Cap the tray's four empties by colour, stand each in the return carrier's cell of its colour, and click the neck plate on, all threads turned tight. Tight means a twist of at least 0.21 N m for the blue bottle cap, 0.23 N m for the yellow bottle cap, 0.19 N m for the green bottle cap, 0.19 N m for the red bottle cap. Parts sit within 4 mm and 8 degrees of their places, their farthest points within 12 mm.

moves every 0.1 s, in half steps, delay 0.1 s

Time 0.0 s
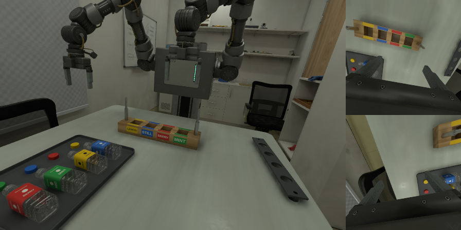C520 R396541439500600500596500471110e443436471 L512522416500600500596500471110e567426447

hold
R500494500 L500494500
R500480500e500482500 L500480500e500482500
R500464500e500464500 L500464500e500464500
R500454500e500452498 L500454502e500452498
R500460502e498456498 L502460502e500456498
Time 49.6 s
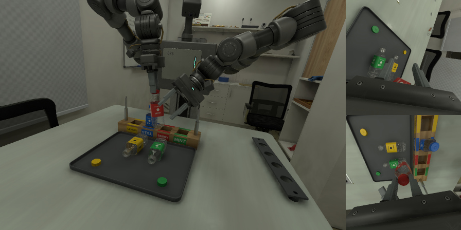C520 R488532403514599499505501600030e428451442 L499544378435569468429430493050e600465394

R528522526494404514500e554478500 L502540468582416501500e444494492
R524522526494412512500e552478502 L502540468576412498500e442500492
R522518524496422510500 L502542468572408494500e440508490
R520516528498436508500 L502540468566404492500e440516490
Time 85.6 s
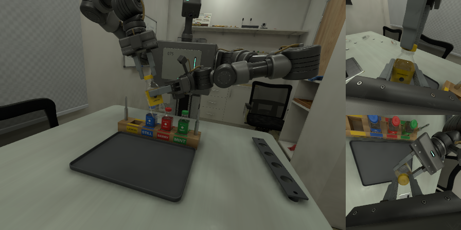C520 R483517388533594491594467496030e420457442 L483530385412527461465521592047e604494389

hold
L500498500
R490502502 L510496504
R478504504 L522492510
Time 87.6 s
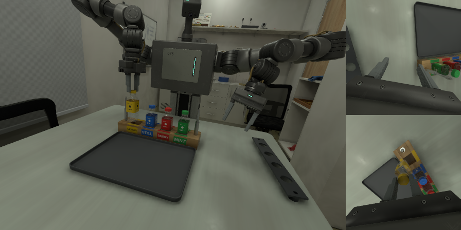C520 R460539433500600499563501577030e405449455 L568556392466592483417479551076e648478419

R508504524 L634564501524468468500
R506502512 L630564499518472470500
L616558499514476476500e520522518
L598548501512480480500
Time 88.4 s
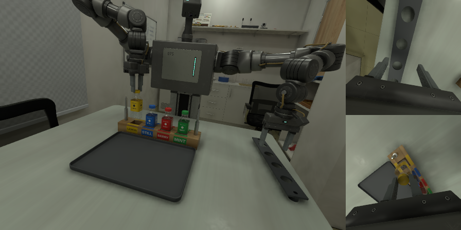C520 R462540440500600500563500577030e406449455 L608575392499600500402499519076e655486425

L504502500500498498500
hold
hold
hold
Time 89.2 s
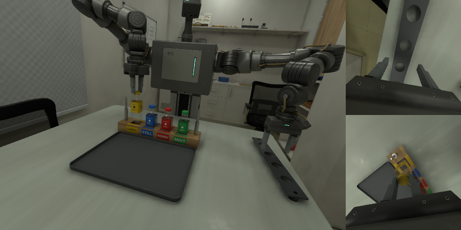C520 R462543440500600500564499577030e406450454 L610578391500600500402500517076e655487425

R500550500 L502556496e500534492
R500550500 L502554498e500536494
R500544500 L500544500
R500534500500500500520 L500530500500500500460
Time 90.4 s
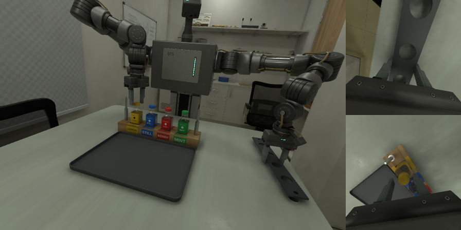C520 R462556440500600501564499577050e407460447 L610591391500600500402500517055e654494422

R500448502 L498442502
R498430500500496500478 L492416504500498500500
R492434488500484500500e494450536 L468398512500494500500
R484456476500468500500 L442396520500488500500
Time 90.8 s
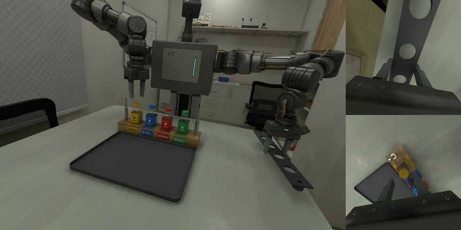C520 R462545440500600501563499578050e406454451 L609579391500600500401500516055e655492424

R474492460500448500500 L416406527500484498500e458428464
R464518446500432500500 L402416531502480498500e440416454
R456536434500416500500 L396420535502478500500e428402456
R450540426498404500500 L392422537502476500500e420404457
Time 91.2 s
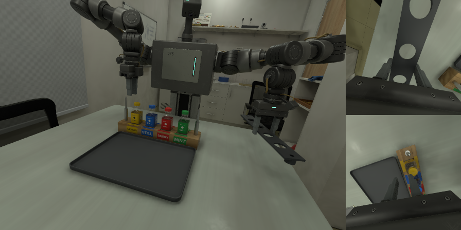C520 R457544431500600501530499595028e404452454 L593561396500600499400501505055e649479419

R450542422498396498500 L394422539502476500500e414408463
R449544420498394498500 L392426539502476500500e410416467
R449544418498394500500 L388432539500474502500e402418473
R450546422498398500500 L384444539500468502500
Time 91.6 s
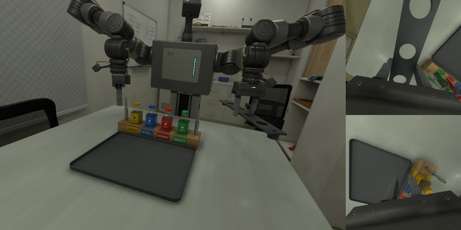C520 R447552416501600501463499593028e402460451 L573546403501600500401501488055e632461412

R454554430498408500500 L378462543502460500500
R460564438496420500500e514534474 L372478545502454500500
R466576446496434500500 L368494545502450500500
R472578454498446500500 L366502545500446502500
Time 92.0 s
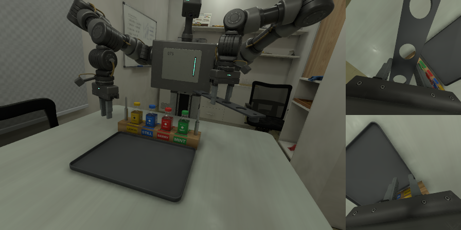C520 R439563403500600501417500556028e403466447 L550539411501600500408501462055e610449406

R478572466498458500500 L368506547500444502500
R484558474498468502500 L368506547500444502500
R488540482498480500500e500538488 L368506547502444502500
R494524490498488500500e494534494 L368506547502444502500
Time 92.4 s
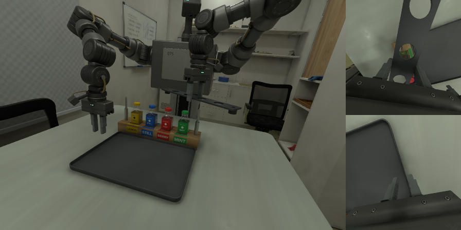C520 R435576396500600500405500532028e406474442 L524540420501600500428500430055e581445402

R498512496500494500500 L374506545500448502500
R500506498 L384506541500452502500
L406504533500460502500
L426504528500468502500
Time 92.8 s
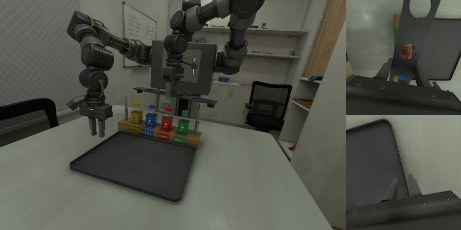C520 R434579395500600501404500529028e406479441 L501541428501600500456500410055e556446405

L450504518500478502500
L468502512500486502500
L484500506
L492498504500498500500
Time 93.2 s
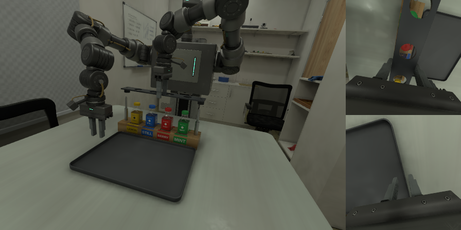C520 R434579395500600500404500529028e406479441 L492542431500600500469500405055e545448408

hold
L500500500
hold
hold
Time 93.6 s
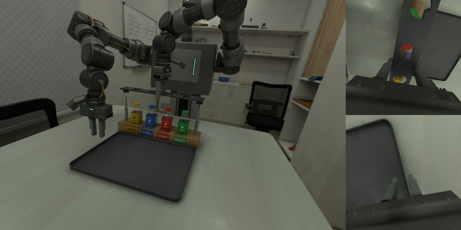C520 R434579395500600500404500529028e406479441 L491542431500600500470500405055e544448409

hold
R500510500 L502506500500498502500e500498502
R500522500498498500500 L502516500498498502500
R500540500 L502524500498498504500
R500550500 L502528500
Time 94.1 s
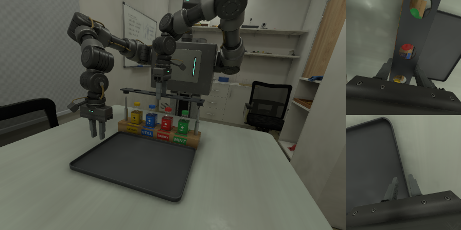C520 R434581395500600500404500528028e406480440 L492544431499600499470499404055e544448409

R500548500 L502528500
R500534500500500500472 L502530500
R500518502 L500534502498500500500
R500506502 L500540502
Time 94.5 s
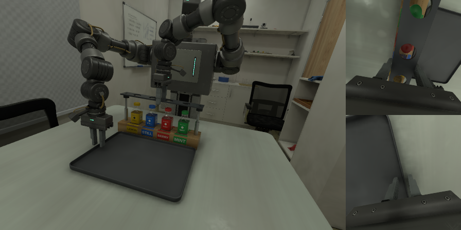C520 R434590395500600500404500528018e406486439 L492550431498600499471499404055e543452407

L500546502
L502546500
L502540500
L500532500
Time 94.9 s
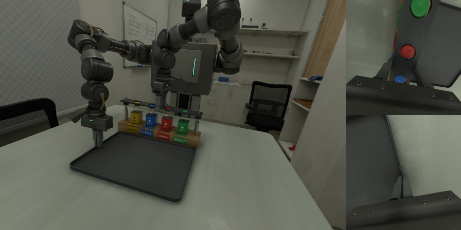C520 R434590395500600500404500528003e406487439 L492558431498600498471498404055e539458405

L500518502
hold
R500498500500502500500
R502498502500506500500
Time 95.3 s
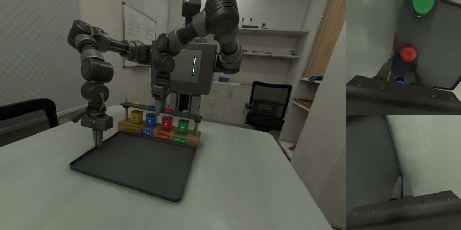C520 R434590395500600500404500528003e406487439 L492562431498600499471499404055e538462404

R502498502500514500500
R502496504500522500500
R502496504500532500500
R502496506500540500500
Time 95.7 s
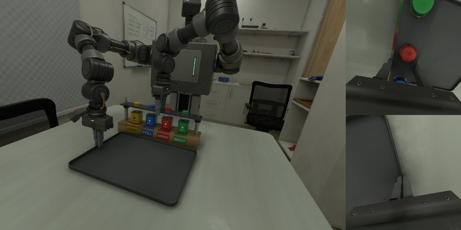C520 R434590396500600500407500537003e405487439 L492562431498600499471499404055e538462404

R504498506500544500500
R504498506500546498500
R504498508500546498500
R504498508500548500500
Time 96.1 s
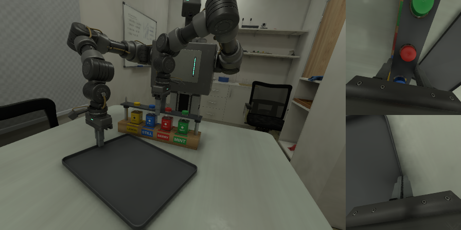C520 R435590397500600500421500562003e404489440 L492562431498600499471499404055e538462404

R506498506500546500500e496502502
R504498506500546500500
R504496508500546500500
R504498508500546500500
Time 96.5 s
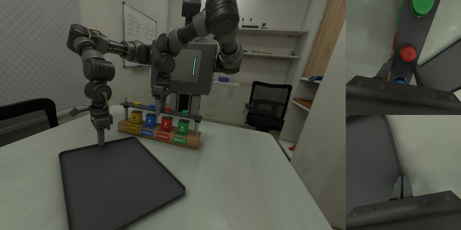C520 R435590398500600500444500583003e403490440 L492562431498600499471498404055e538462404

R504498508500546500500
R504498508500546500500
R502498506500546500500
R504498506500546500500
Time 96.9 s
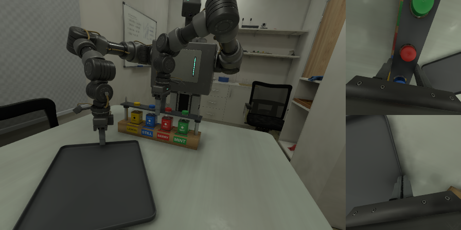C520 R436590399500600500472500596003e402492441 L492562431498600499471499404055e538462404

R504498506500546500500
R504498508500546500500
R504498508500544500500e498502502
R504498508500542500500
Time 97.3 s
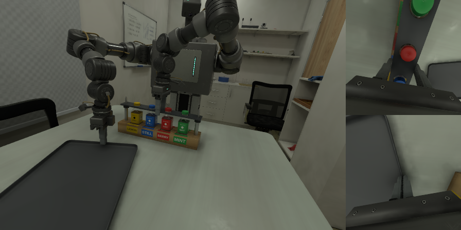C520 R437590401500600500503500600003e401494441 L492562431498600499471499404055e538462404

R504498506500536500500
R502498504500530500500
R502498504500520500500
R500498502500514500532
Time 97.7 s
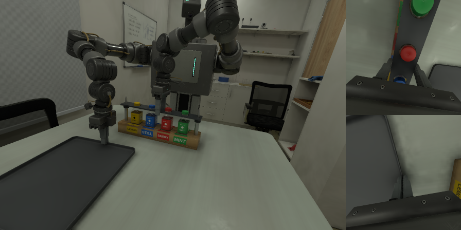C520 R438590401500600500524500597003e400495442 L492562431498600499471499404055e538462404

R500498502
hold
hold
hold
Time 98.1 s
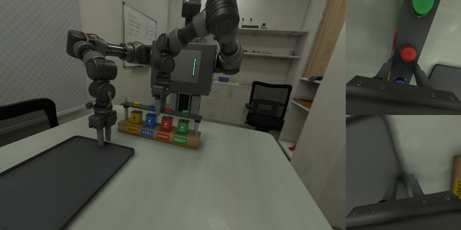C520 R437590402500600500528500596035e400495442 L492562431498600499471498404055e538462404

hold
R500498500
R500488500
R500472500
R500444502e498446506
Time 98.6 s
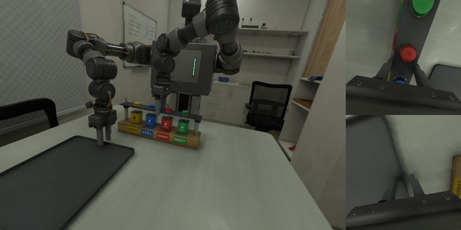C520 R437588402500600500529500596035e400495442 L492562431498600499471499404055e538462404

R496418504e500422510
R482396508e488404526
R464386518e478402542
R448386526e468408556
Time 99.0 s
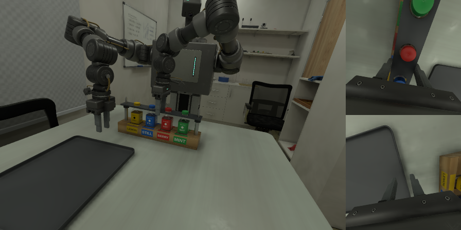C520 R435572403500600500528500596035e399482444 L492562431498600499471499404055e538462404

R438392530e466420562
R438406528e474422562
R444418524e480432556
R462440520e488452542
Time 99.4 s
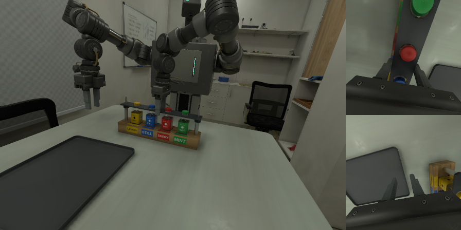C520 R424552408500600500528500596035e393465456 L492562431498600499471499404055e538462404

R476462512
R488482506
hold
hold
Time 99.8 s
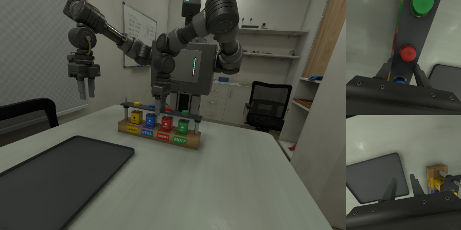C520 R419545410500600500528500596035e391458462 L492562431498600499471498404055e538462404

hold
L500502500
L500506500500500498500
L500512500
L500514500
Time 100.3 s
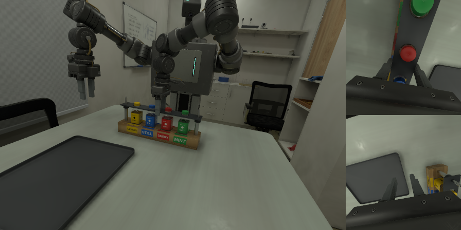C520 R419545410500600500528500596035e391458462 L492562431500600500471500404055e538462404

L502518500
L502522500
L502526500
L502530500
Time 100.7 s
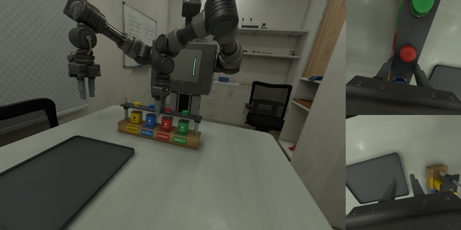C520 R419545410500600500528500596035e391458462 L492562431499600500471499404055e538463403

L502534500
L502538500e488522498
L500500500e500500500
Le502502498
